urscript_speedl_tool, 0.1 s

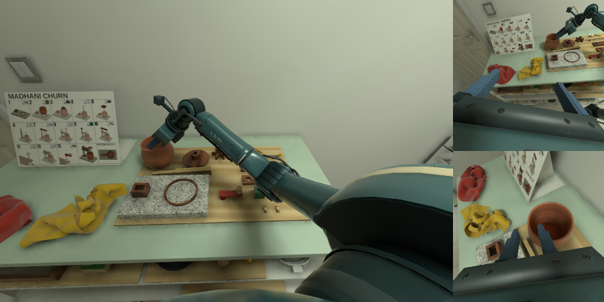R -251 362 501, -73 66 17, 23 1 97, 36. L -406 118 -17, -14 52 85, 93 37 -7, 110. Base. Head -32 39. Camera 520, 0 63 78, 100 0 0

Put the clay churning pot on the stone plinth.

speedl(in_tool([0.003, 0.005, 0.090, 0.00, 0.00, 0.00]), a=5) # right
rq_move(172) # right
speedl(in_tool([0.000, 0.000, 0.000, 0.00, 0.00, 0.00]), a=5) # left
rq_move(0) # left
set_base([0.000, 0.000, 0.00])
set_head([0.00, 0.00])
